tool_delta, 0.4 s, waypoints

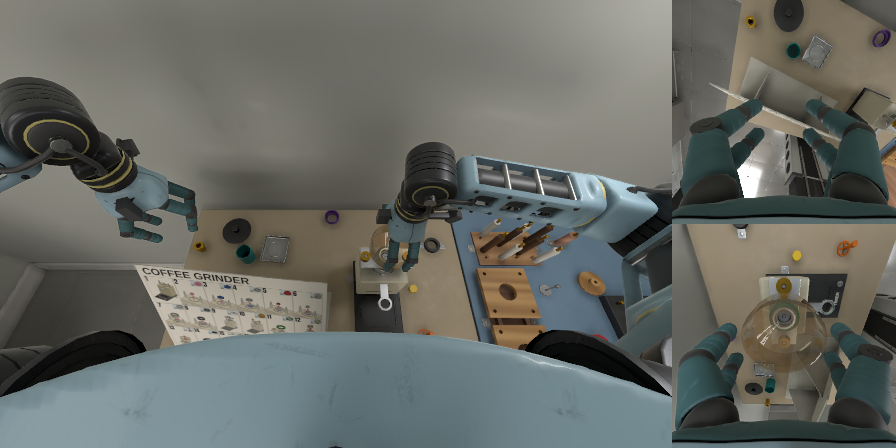R 125 487 217, -1 100 1, 0 1 -100, 97, tips 19 -57 131, 19 57 131, -19 56 132, -19 -57 131. L -297 400 214, 0 100 0, 94 0 35, 44, tips 19 30 131, 19 -30 131, -19 -31 131, -19 30 131. Base. Head 0 62. Camera 1525, 0 88 47, 100 0 0

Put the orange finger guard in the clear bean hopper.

R499501488500500500501t500501500i500500500m500500500r500500500 L500500500500500500501t500500500i500500500m500500500r500501500 B500500500 E500500
